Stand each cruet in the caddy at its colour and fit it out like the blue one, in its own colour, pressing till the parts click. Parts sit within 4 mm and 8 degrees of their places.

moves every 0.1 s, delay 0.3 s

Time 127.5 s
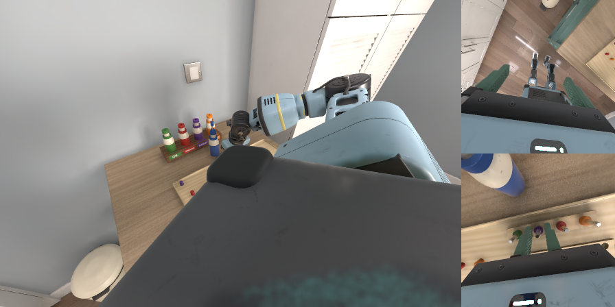C542 R501628387484596523582500558026e577544354 L421540238501600501550499586110e395519173 E440542

hold
hold
hold
R500499500
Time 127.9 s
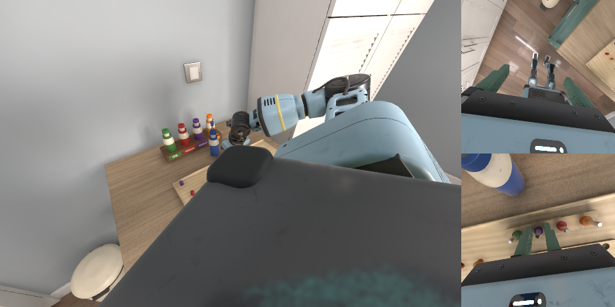C542 R501629387484596523582500558017e577544354 L421540238501600501550499586110e395519173 E440542

R500494500
R500487500
R500475501
R499463501
R497454503
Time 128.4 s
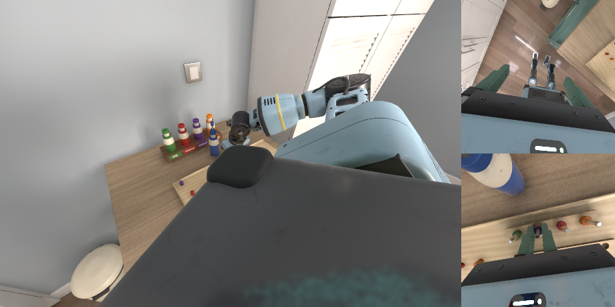C542 R501627387484596523582500558016e578543354 L421540238501600501550499586110e395519173 E440542

R495450504
R493449506e502501499
R490450509
R484452514
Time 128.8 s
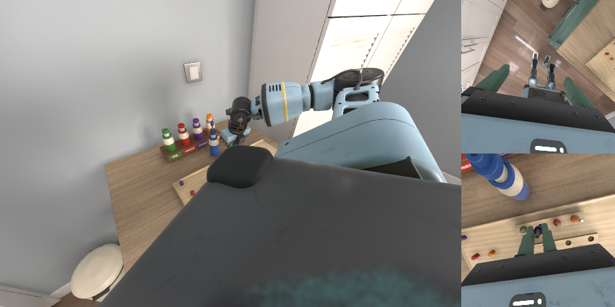C542 R501613387484596523582500558016e580540352 L421540238501600501550499586110e395519173 E440542

R479457518
R472465524
R467476528501500500500
R462489531
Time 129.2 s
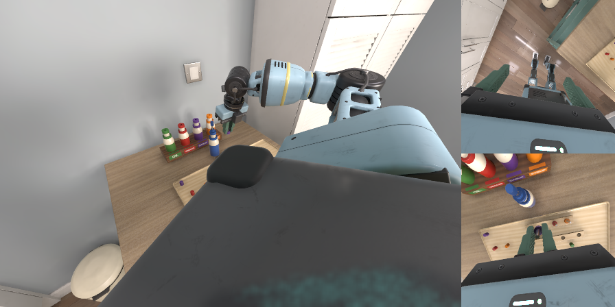C542 R496592391484596522582500558016e578542354 L421540238501600501550499586110e395519173 E440542

R460499533
R459505534e444514509
R461507533e448506505
R465507529
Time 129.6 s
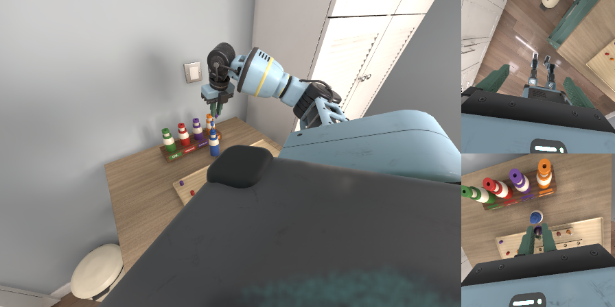C542 R483580402484596522581501558016e559554362 L421540238501600501550499586110e395519173 E440542

R470509525
R477509521502501500500
R483509516
R490508510
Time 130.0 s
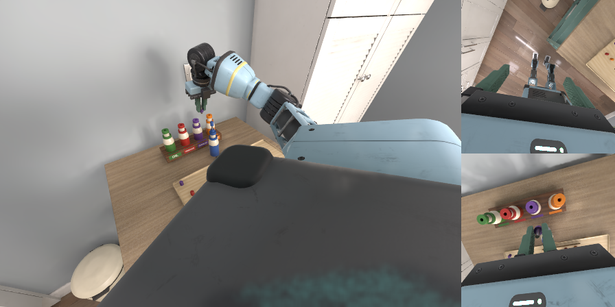C542 R465584416484596521581501558016e532558364 L421540238501600501550499586110e395519173 E440542

R496506505
R499504502
R500503501
hold
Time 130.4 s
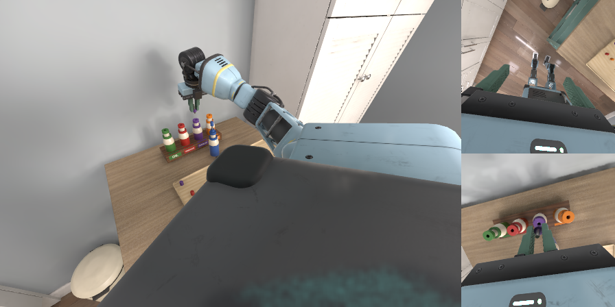C542 R459587422484596522582500558016e525558364 L421540238501600501550499586110e395519173 E440542

hold
hold
hold
hold
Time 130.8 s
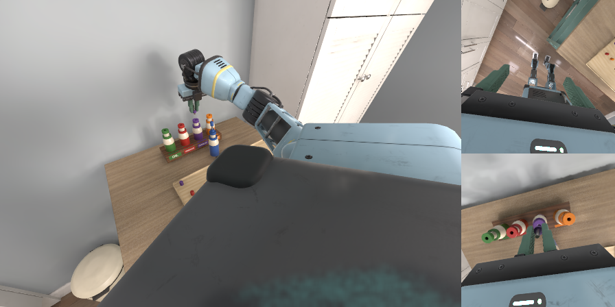C542 R459588422484596522582500557016e525558364 L421540238501600501550499586110e395519173 E440542

R500506500
R500512499
R500516499
R500517500
R499517500
R500516499
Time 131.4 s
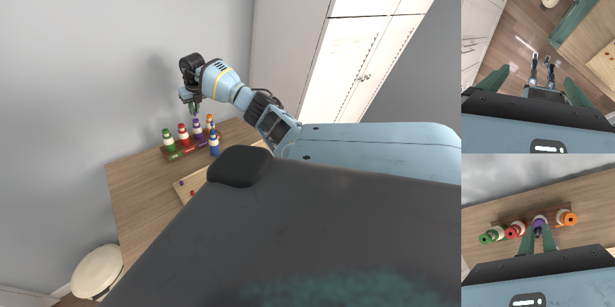C542 R459591422484596523582500557016e525559364 L421540238501600501550499586110e395519173 E440542

R500514499
R501515500
R500516500
hold
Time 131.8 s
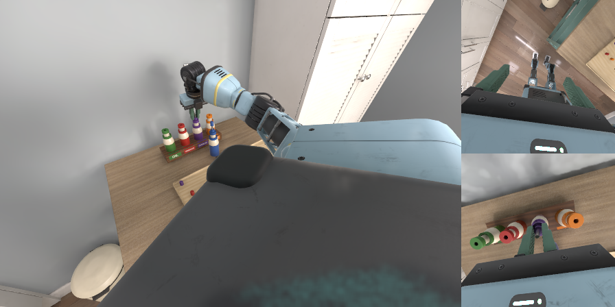C542 R458597422484596523582500557016e526562363 L421540238501600501550499586110e395519173 E440542

hold
hold
R501507500
R501502500499499498510
